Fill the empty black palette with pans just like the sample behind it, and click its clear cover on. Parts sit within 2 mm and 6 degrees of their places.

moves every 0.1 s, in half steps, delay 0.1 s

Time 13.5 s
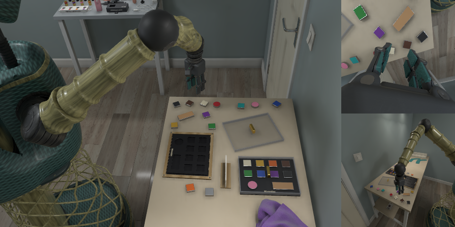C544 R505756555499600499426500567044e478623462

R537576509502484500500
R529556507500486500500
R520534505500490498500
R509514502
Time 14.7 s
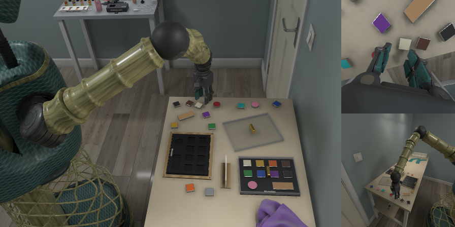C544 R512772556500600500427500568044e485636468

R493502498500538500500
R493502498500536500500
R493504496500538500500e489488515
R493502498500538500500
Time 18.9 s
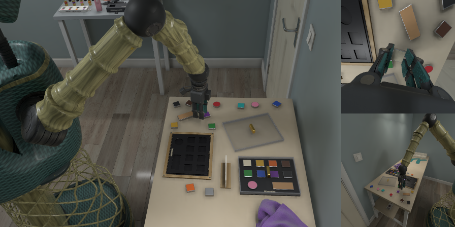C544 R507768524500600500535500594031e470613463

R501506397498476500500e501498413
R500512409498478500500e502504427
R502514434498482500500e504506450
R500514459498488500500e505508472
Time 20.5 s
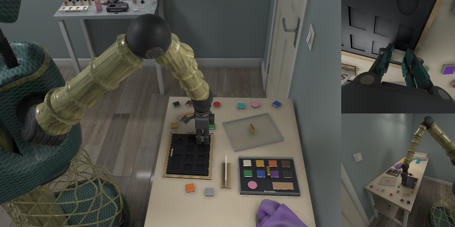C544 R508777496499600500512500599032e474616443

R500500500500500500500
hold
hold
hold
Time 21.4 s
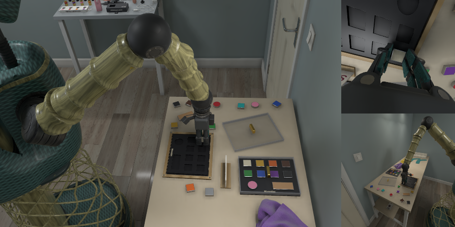C544 R508777496500600500512500599036e474616444

R497474503500500500508
R476468518500498500500e483478496
R453470536500494500500e477474516
R434476556500492500500e474470546
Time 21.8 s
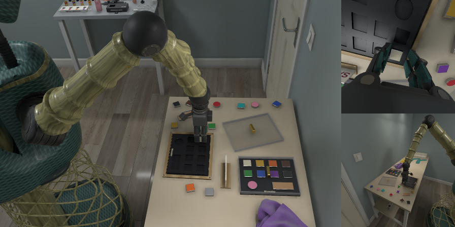C544 R505772498500600500511500599044e471613442

R421486565500490500500e475470566
R416496568500490500500e476476578
R416502566500490500500e475482581
R424508560500490502500e478488578
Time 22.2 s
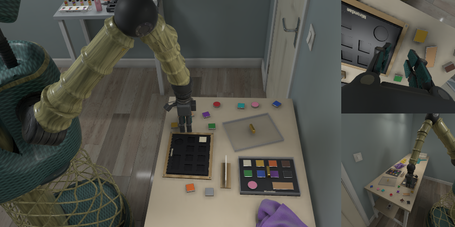C544 R488770512501600500504500600044e465607456

R436512551500490502500e484496570
R453516536e491502554
R470516522500496500500e497506536
R486510510e502504516
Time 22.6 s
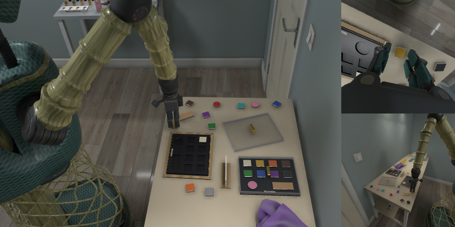C544 R476772521500600500498500600044e461605472

Re502502501
hold
hold
R500510502
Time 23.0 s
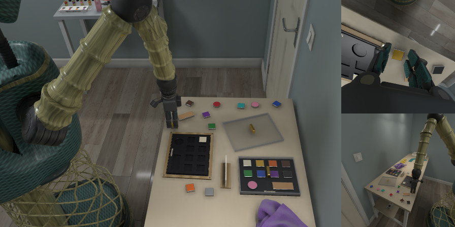C544 R475773522500600500497500600044e461606474

R500522502500498500500
R500526500
R500520500
R498510500
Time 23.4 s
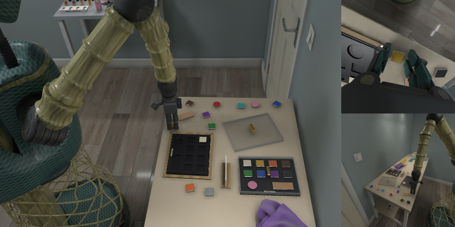C544 R475778522500600500496500600044e462608477

hold
R500500500
R500500500502500500483
hold
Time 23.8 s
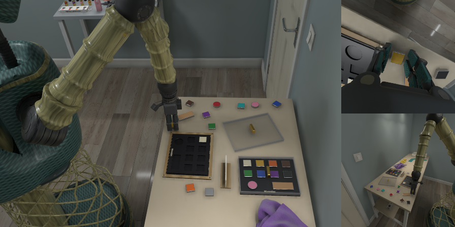C544 R475778522500600500496500600044e462609479

R500498500500500500500
hold
hold
R500500500500500500495
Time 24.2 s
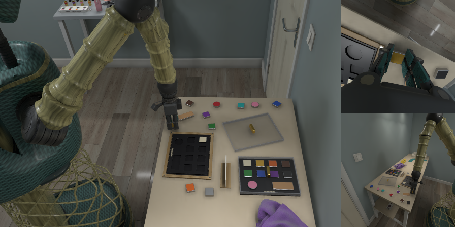C544 R475778522500600500496500600031e462609479

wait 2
R500486500
R501472498
R515462478500504500500
R532460455500506502500
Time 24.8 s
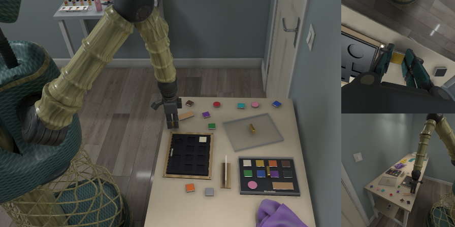C544 R475775522500600500496500600031e462607476

R551466432500508502500e512492392
R564478416500510500500e515500393
R569488413500510500500e512506400
R568494411498510499500e510512407
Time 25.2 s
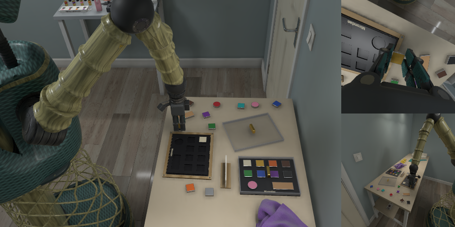C544 R485768509500600501502499600031e464605455

R568502411498510499500
R566510416498510499500
R551520434498508500500
R534524456500506498500
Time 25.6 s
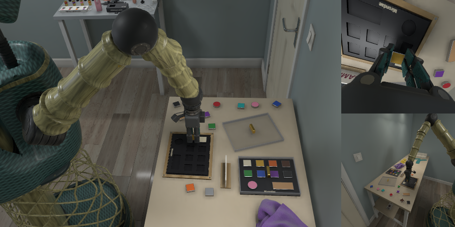C544 R500769490500600501510499600031e466609435

R517516479500502498500
hold
hold
hold
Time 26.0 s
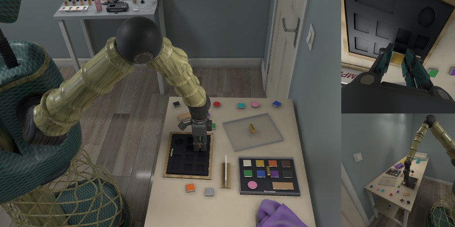C544 R505772484500600501512499599031e468612432

hold
hold
hold
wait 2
R499508502e506506500
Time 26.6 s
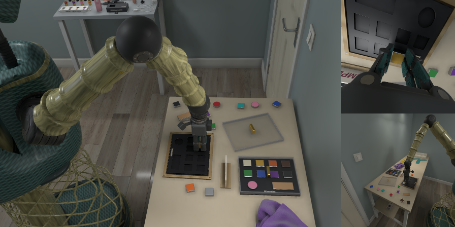C544 R505772484500600500512500599031e468611432

R499516502
R500522500
R500520500500500500510
R498512500500500500505
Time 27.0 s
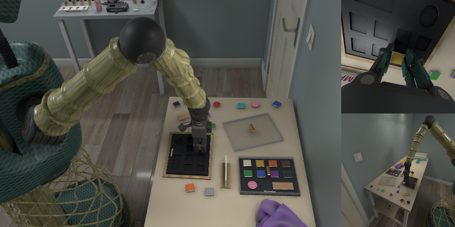C544 R504776484500600500512500599031e470613434

hold
hold
hold
hold
R500486500
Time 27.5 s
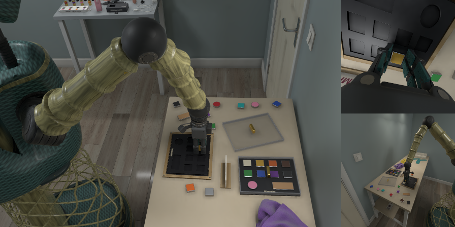C544 R504777484500600500512500599036e471614435

R499474496500500500508
R491468471500494500500
R483470440500490500500e468482430
R476478413500486500500e463486410
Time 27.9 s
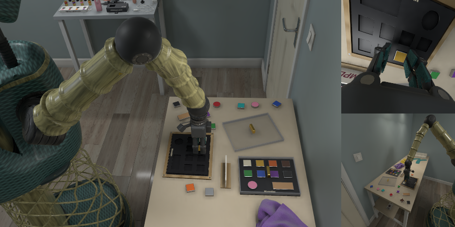C544 R503772480500600500509500600044e468611431

R472488398500484500500e460490405
R469496390500482500500e458494405
R469500390498482500500e456498408
R469506394498484500500e458504416
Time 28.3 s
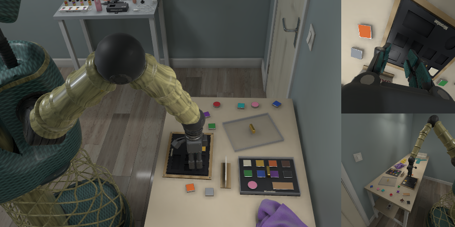C544 R498769458500600501497499600044e459609410

R471512400498484500500e463508425
R478516421498486500500
R485518446498490500500
R493512473
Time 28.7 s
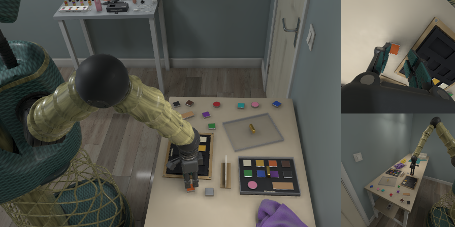C544 R492772439500600501486499599044e451611393

hold
hold
hold
R500512500500498500500
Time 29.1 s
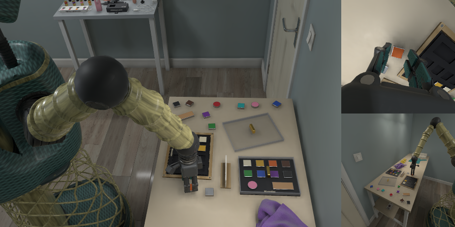C544 R492773436500600500485500599044e451611392

R502524500
R502526500
R500518500
R498508500
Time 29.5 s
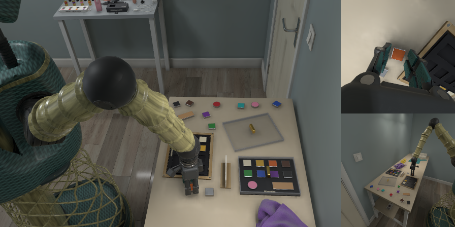C544 R492777436500600500484500599044e454613394

hold
hold
R500500500500500500483
Re500502498
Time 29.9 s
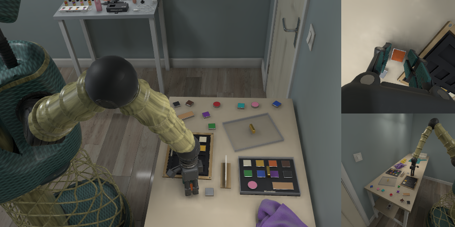C544 R492778436500600500484500599044e455614395

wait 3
R499498502500500500495
hold
hold
R500500500
hold
hold
R498486500e487494491
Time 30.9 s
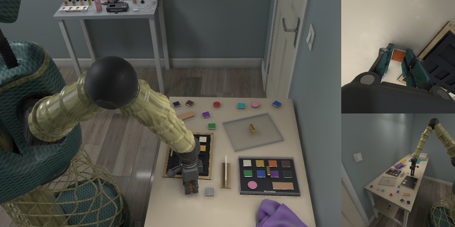C544 R492778436499600500484500599031e455614394

R499472504e478488487
R505460521500504498500e479482497
R516458546500510500500
R526466570498516500500
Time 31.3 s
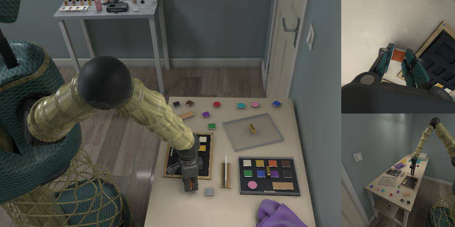C544 R493773438500600501486500599031e452611393

R531478585500518500500
R533488593500518500500e537498565
R533494593502518500500e539506565
R529506583502518500500e539508566
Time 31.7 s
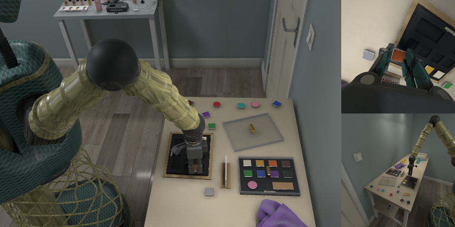C544 R499768455500600499498501600031e457609406

R526514572502516500500
R518518549502514500500
R511518526502510500500
R502512510
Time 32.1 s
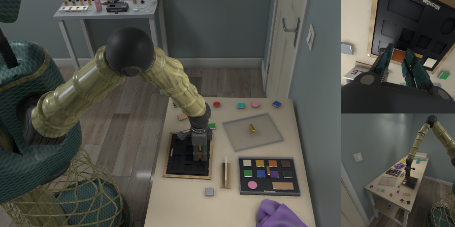C544 R504770470500600500510500600031e465611419

R501502504
hold
hold
R501510498
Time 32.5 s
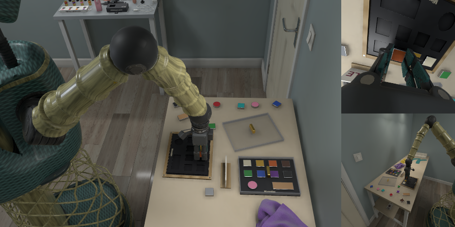C544 R505772471500600501512499599031e466612421

R501518498500502500500
R501522498
R500520500498500500510
R498512500500500498505
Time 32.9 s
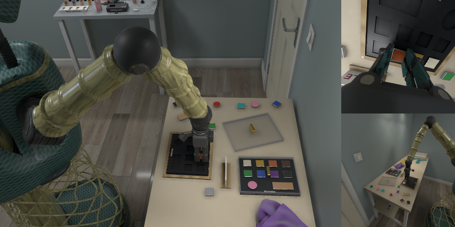C544 R505775471500600501512500599031e468613423

hold
R500498500500500500500
hold
hold
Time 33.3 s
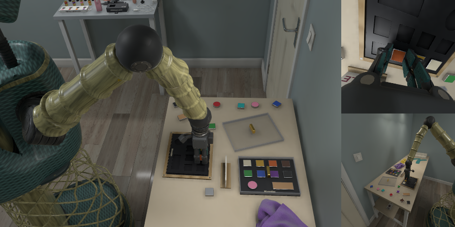C544 R505777471500600500512500599036e469614425

hold
hold
R498486500
R498476507500500500508e486490485
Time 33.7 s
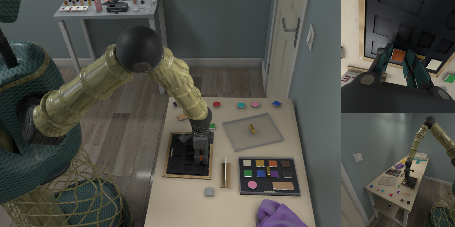C544 R505777471500600500512500599036e469614425

R496470532500506500500e488486509
R493472564500512500500e495482545
R492478593498516500500e502484576
R490486610500518500500e506490591
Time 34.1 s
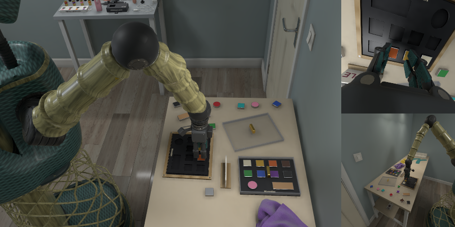C544 R504771478500600500517500599044e466610428

R489492614500518500500e506494599
R489496614500520500500e504498598
R489498614500520500500e501502597
R490500616502520500500e499506595
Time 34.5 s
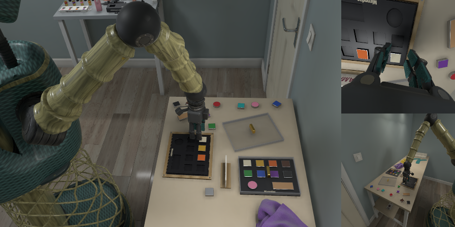C544 R502769501500600499530501595044e467609449

R490500616502520500500e496508592
R489500614502520500500e496510590
R489502614502518500500e493512588
R491502614502518500500e491516587
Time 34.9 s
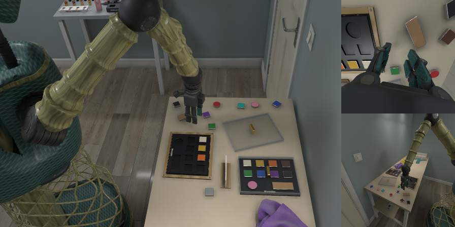C544 R499769526500600499544501590044e467610470

R490508610500520500500e490522585
R491512605502518500500e491524581
R492516582502514500500e494524567
R496514557502512500500e496518549
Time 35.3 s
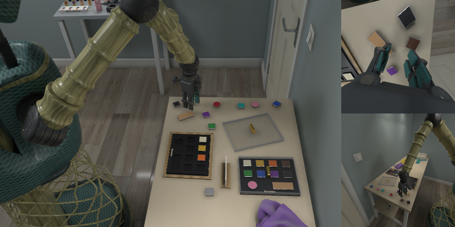C544 R497771550500600499556501583044e464615489

R499508527e498512523
R500502508e499504504
Re501500498
hold
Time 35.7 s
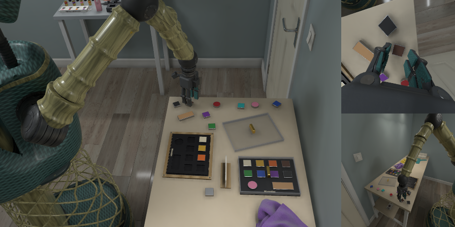C544 R496773558500600500560500580044e463617496

hold
hold
R500500498
hold
hold
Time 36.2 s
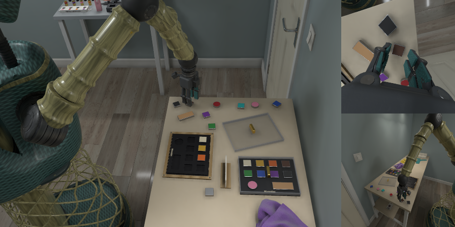C544 R496773558500600500560500580044e464617495

R500500500
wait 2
R500512498
R500524498
R500526500
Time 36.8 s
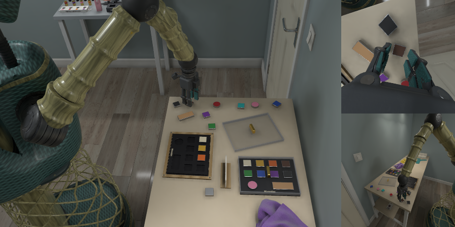C544 R496775557500600500560500580044e464618496

R500518500
R498508500
R498502500
hold
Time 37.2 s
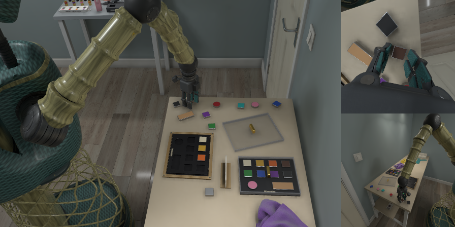C544 R496778557500600500560500580044e465620498

R500500500500498500483
hold
hold
hold
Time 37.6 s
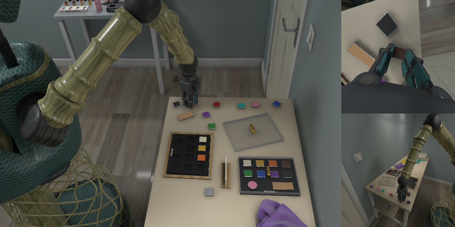C544 R496778557500600500560500580031e465620498

hold
R500500500500500500495
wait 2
R500486500
R501472496e494482483
R501460471500496498500e494472460
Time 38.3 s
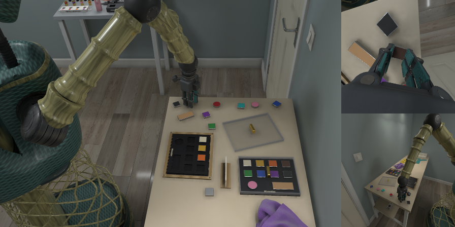C544 R497777557500600500560500580031e465620497

R502460442500490500500
R505468414500486502500
R509478395499484502500
R509486388498484500500e507476412
